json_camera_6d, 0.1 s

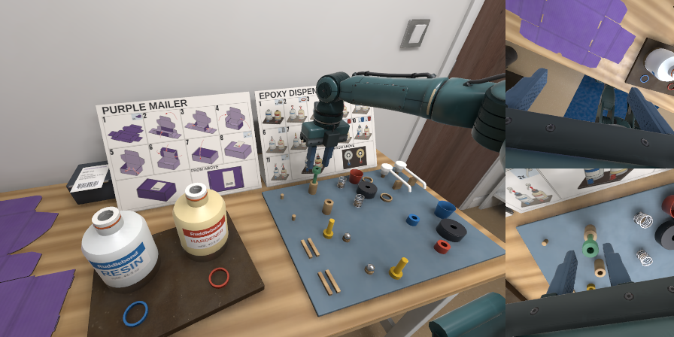R 183 -16 640, 0 81 59, 97 -14 20, 37. L -542 -26 146, 0 81 59, 88 -28 38, 110. Base. Head -19 36. Camera 489, 0 -80 -59
{"right": {"position": [0.183, -0.016, 0.640], "rotation": [-0.245, -0.575, 0.781, 0.970, -0.143, 0.199], "gripper": 0.037}, "left": {"position": [-0.542, -0.026, 0.146], "rotation": [-0.472, -0.521, 0.711, 0.882, -0.280, 0.380], "gripper": 0.110}, "base": [0.000, 0.000, 0.000], "head": [-0.328, 0.637]}

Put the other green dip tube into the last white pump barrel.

{"right": {"position": [0.183, -0.008, 0.646], "rotation": [-0.245, -0.576, 0.780, 0.970, -0.143, 0.199], "gripper": 0.037}, "left": {"position": [-0.542, -0.026, 0.146], "rotation": [-0.472, -0.521, 0.711, 0.882, -0.280, 0.380], "gripper": 0.110}, "base": [0.000, 0.000, 0.000], "head": [-0.326, 0.636]}
